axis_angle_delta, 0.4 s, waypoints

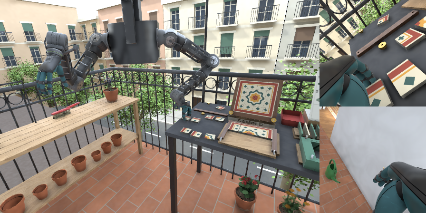R 557 -243 375, 0 0 -100, 100 0 0, 96, tips 15 -12 123, 21 106 124, 4 106 125, -13 107 122. L 119 351 14, 0 0 -100, 86 -50 0, 49, tips 15 -14 124, 24 -78 125, 6 -78 125, -10 -40 63. Base. Camera 1209 273 533, -93 -10 -36, -8 99 -6

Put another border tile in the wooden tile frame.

right position: 0.0 0.0 0.0
left position: -0.1 0.0 0.3; rotation: -0.54 0.84 0.03 0.5; gripper: 3.5; thumb: 0.1 -2.0 -0.4; index: -0.1 1.1 -0.2; middle: -0.1 1.1 -0.3; ring: 0.0 -0.1 -0.5
base: 0.0 0.0 0.0
